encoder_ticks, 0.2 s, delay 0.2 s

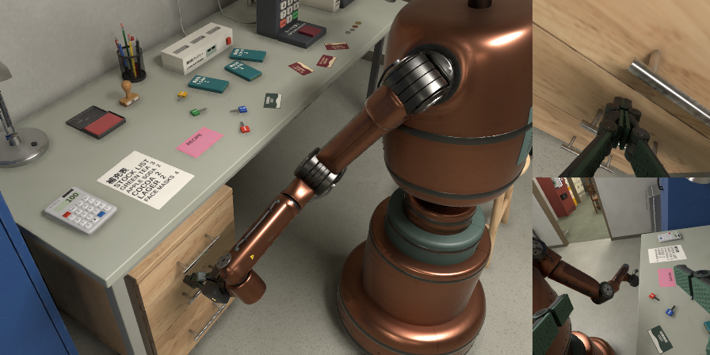R joints 74 46 -21 88 -56 86 -43, 530 -21 1183, -22 88 -42, 97 25 2, 138. L joints 42 4 105 71 25 -76 -82, 528 572 440, 83 -3 -56, 16 -94 29, 0. Torso joints 268. Camera -156 1200 1648, 41 -63 -66, -83 -55 0
2890,2570,1814,3047,1412,3025,1558,138,2524,2091,3238,2861,2330,1185,1121,0,268

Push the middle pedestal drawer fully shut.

2890,2569,1813,3047,1412,3025,1558,138,2531,2095,3240,2851,2322,1195,1120,0,268
